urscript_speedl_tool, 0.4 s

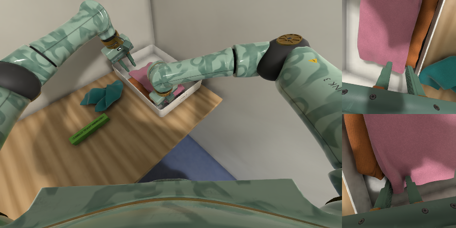R -28 461 343, 0 96 29, 72 -20 67, 28. L -193 384 482, 21 97 12, -71 24 -66, 30. Base. Camera 484, 0 87 50, 100 0 0

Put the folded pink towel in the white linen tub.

speedl(in_tool([-0.001, 0.008, 0.001, 0.00, 0.00, 0.00]), a=5) # right
rq_move(212) # right
speedl(in_tool([0.000, 0.000, 0.000, 0.00, 0.00, 0.00]), a=5) # left
rq_move(185) # left
set_base([0.000, 0.000, 0.000])
